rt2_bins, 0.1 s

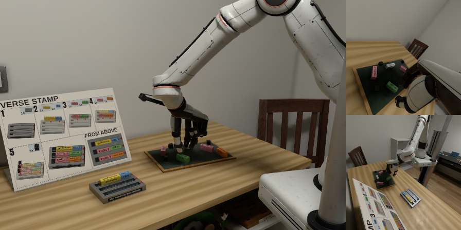R 543 287 85, 4 -4 -100, 64 -77 6, 34, tips 21 37 177, 34 92 178, 9 92 178, -14 57 94, -30 55 85. Camera -533 620 548, 92 -24 -29, -25 -97 2

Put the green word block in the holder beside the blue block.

0 128 128 128 128 129 127 200 128 123 127 128 128 127 128 128 128 128 128 128 128 128 128
